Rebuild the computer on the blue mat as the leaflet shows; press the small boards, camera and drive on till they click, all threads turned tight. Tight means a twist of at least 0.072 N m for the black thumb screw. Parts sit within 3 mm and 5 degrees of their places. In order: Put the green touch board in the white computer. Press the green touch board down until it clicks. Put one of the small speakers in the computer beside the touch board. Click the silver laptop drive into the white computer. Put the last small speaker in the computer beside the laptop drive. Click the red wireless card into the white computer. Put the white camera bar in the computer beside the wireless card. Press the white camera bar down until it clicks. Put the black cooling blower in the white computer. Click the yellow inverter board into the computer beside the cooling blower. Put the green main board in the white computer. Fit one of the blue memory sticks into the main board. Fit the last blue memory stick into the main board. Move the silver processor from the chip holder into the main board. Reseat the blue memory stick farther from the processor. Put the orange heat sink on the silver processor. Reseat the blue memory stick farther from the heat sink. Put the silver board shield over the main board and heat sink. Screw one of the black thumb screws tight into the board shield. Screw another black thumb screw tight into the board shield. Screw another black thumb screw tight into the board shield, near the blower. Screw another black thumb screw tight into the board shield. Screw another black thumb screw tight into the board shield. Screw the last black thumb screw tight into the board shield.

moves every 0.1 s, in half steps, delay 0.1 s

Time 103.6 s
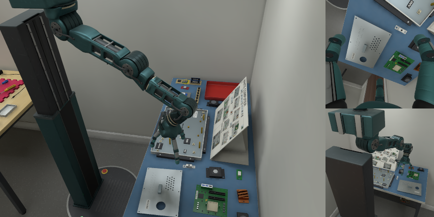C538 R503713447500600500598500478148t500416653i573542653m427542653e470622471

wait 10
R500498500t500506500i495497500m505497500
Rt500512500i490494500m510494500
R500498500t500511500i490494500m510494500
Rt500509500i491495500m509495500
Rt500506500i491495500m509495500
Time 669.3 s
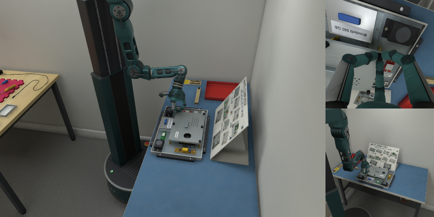C538 R514746555501600500547500588011t500486651i512507652m488507652e456684574

R497500500500382500500t500497500i501501499m498501500
R497500500500376500500m498501500
R498500501502376499500m499501500
R500500500502384499500
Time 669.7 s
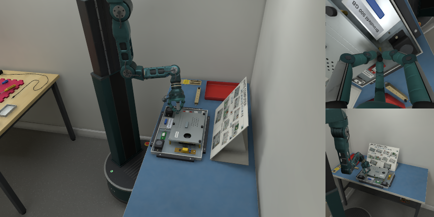C538 R513746555499600500477500597016t500483651i513507650m486508652e444684575

R500500500500396497500
R502500499499406496500t500498502i502501502m499500501
R503498500499430496500t500501502i499500502m502499501
R501498502500460497500t500502502m503498501
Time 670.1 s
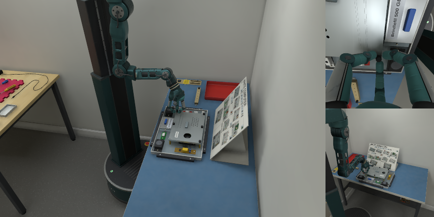C538 R513746555499600500417499555017t500483651i514508651m485509652e434683577

R500500500502488499500t500504500i497498500m504498500
R500502500500510500500t500502499i498499499m502499499
R500502500500542500500t500505498i493496497m506496497
R500502500501572502500t500506497i493496496m508495495
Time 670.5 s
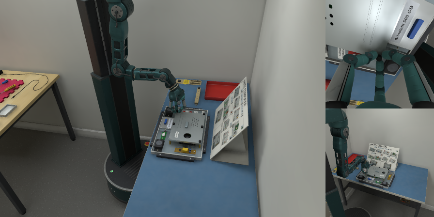C538 R513746555500600500410500543012t500485652i512507652m487507653e433683578

R499502498501592502500
R499500498500606500500t500506497i493496496m508495495
R500500500498616501500t500507497i492496496m510494495
R502500499498622501500t500508496i491495495m511493494
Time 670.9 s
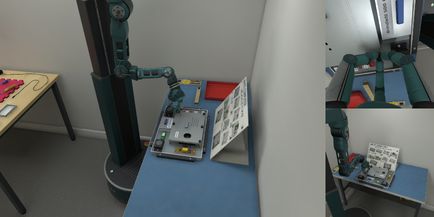C538 R513746555500600501449499586009t500487651i509505651m488507652e438684576

R502500499501622502500t500505498i494497497m508495496
R502500496500622500500t500501499i499499499m502499499
R502500496501594502500t500499500i501501500m499500500
R502500496500508503500t500498500i501501500m499501500
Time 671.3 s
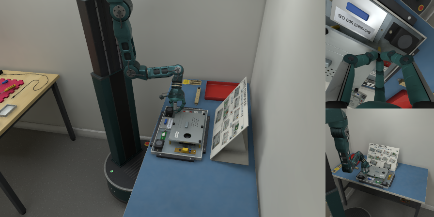C538 R513746555501600500532499595009t500487651i509505651m488507652e452684575

R500500497501426502500t500497500i501501500m498501500
R497500500500386500500t500497500i501500499m497502500
R497500500500378500500t500497500i502501499m496502500
R498500501500376500500m496502500
